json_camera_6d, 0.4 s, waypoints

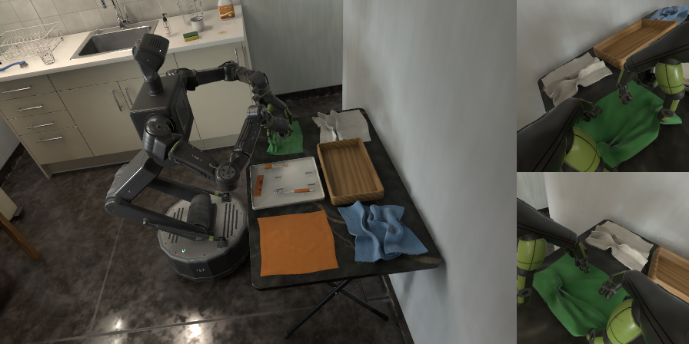R 89 -165 1631, -2 52 85, 97 -18 14, 56, tips 15 11 125, 24 82 125, 6 82 125, -10 40 66, -21 39 59. L 86 -227 1702, -3 90 43, -97 -12 20, 96, tips 15 12 123, 21 -106 124, 4 -107 125, -13 -106 122, -28 -103 103. Base. Camera 1029, -15 -73 -66
{"right": {"position": [0.089, -0.165, 1.631], "rotation": [-0.229, -0.835, 0.500, 0.973, -0.184, 0.139], "gripper": 0.056, "thumb": [0.015, 0.011, 0.125], "index": [0.024, 0.082, 0.125], "middle": [0.006, 0.082, 0.125], "ring": [-0.010, 0.040, 0.066], "little": [-0.021, 0.039, 0.059]}, "left": {"position": [0.086, -0.227, 1.702], "rotation": [-0.231, 0.410, -0.882, -0.973, -0.122, 0.198], "gripper": 0.096, "thumb": [0.015, 0.012, 0.123], "index": [0.021, -0.106, 0.124], "middle": [0.004, -0.107, 0.125], "ring": [-0.013, -0.106, 0.122], "little": [-0.028, -0.103, 0.103]}, "base": [0.000, 0.000, 0.000]}

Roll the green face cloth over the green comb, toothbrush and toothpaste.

{"right": {"position": [0.087, -0.158, 1.612], "rotation": [-0.236, -0.819, 0.523, 0.972, -0.196, 0.131], "gripper": 0.056, "thumb": [0.015, 0.012, 0.125], "index": [0.024, 0.082, 0.125], "middle": [0.006, 0.083, 0.125], "ring": [-0.010, 0.040, 0.066], "little": [-0.021, 0.039, 0.059]}, "left": {"position": [0.084, -0.227, 1.698], "rotation": [-0.210, 0.436, -0.875, -0.978, -0.103, 0.183], "gripper": 0.075, "thumb": [0.015, -0.005, 0.124], "index": [0.021, -0.090, 0.125], "middle": [0.004, -0.094, 0.125], "ring": [-0.012, -0.095, 0.122], "little": [-0.027, -0.095, 0.107]}, "base": [0.000, 0.000, 0.000]}
